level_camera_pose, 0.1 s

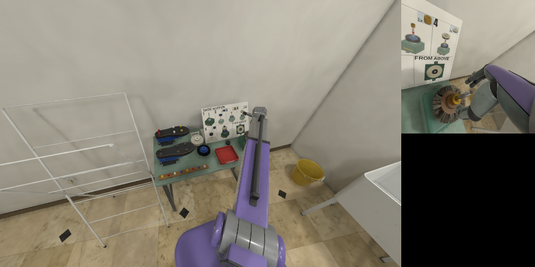R 400 666 747, 0 100 0, 60 0 80, 55, tips 15 13 122, 23 82 123, 6 82 123, -9 32 78, -18 32 70. Base. Camera 881, 0 70 71, 100 0 0
R600666437500600500560500580055t500500500i500500500m500500500r500500500l500500500 B500500500

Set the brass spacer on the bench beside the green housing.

R600670437500600500560500580055l501500500
